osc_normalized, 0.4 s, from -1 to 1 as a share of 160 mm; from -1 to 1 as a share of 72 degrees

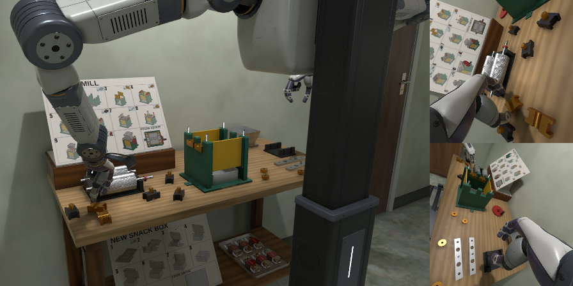R 406 -389 1048, 1 0 -100, 58 82 1, 39, tips 15 20 124, 23 73 125, 6 73 125, -10 41 66, -22 39 59. L 382 421 834, 19 24 -95, -79 61 0, 43, tips 15 -18 124, 24 -75 126, 6 -76 125, -10 -40 66, -21 -39 60. Base. Camera -586 644 1261, 81 -52 -28, -54 -84 1

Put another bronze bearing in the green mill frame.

[0.000, 0.000, 0.000, 0.000, 0.000, 0.000, 0.20, 0.000, 0.000, 0.000, 0.000, 0.000, 0.000, 0.000, 0.000, 0.000, 0.000, 0.000, 0.000, 0.000, 0.000, 0.000, 0.000, 0.009, -0.031, -0.002, 0.004, 0.003, 0.12, 0.000, 0.000, 0.000, 0.000, 0.000, 0.000, 0.000, 0.000, 0.000, 0.000, 0.000, 0.000, 0.000, 0.000, 0.000, 0.000, 0.000, 0.000]
